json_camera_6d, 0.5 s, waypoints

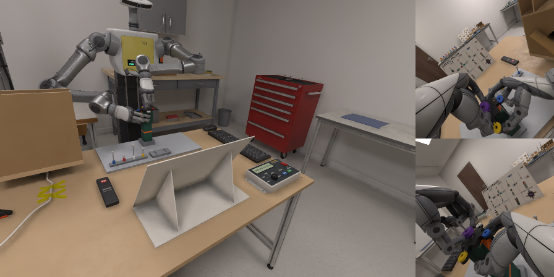R -339 -123 1099, 73 11 68, 60 39 -70, 55, tips 13 15 134, 26 87 136, 7 87 135, -11 43 71. L -333 -170 1082, -10 90 42, -46 -41 79, 12, tips 16 -31 123, 18 -71 124, 7 -47 80, -11 -43 71. Base. Camera 557, 10 -90 -42
{"right": {"position": [-0.339, -0.123, 1.099], "rotation": [0.337, -0.916, -0.220, 0.597, 0.388, -0.703], "gripper": 0.055, "thumb": [0.013, 0.015, 0.134], "index": [0.026, 0.087, 0.136], "middle": [0.007, 0.087, 0.135], "ring": [-0.011, 0.043, 0.071]}, "left": {"position": [-0.333, -0.170, 1.082], "rotation": [-0.884, 0.114, -0.453, -0.457, -0.412, 0.788], "gripper": 0.012, "thumb": [0.016, -0.031, 0.123], "index": [0.018, -0.071, 0.124], "middle": [0.007, -0.047, 0.080], "ring": [-0.011, -0.043, 0.071]}, "base": [0.000, 0.000, 0.000]}

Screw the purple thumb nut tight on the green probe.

{"right": {"position": [-0.339, -0.123, 1.099], "rotation": [0.337, -0.916, -0.220, 0.597, 0.388, -0.703], "gripper": 0.055, "thumb": [0.013, 0.015, 0.134], "index": [0.026, 0.086, 0.136], "middle": [0.007, 0.087, 0.135], "ring": [-0.011, 0.043, 0.070]}, "left": {"position": [-0.333, -0.169, 1.083], "rotation": [-0.938, -0.224, 0.265, 0.333, -0.369, 0.868], "gripper": 0.000, "thumb": [0.017, -0.041, 0.120], "index": [0.020, -0.061, 0.119], "middle": [0.007, -0.047, 0.075], "ring": [-0.011, -0.043, 0.067]}, "base": [0.000, 0.000, 0.000]}
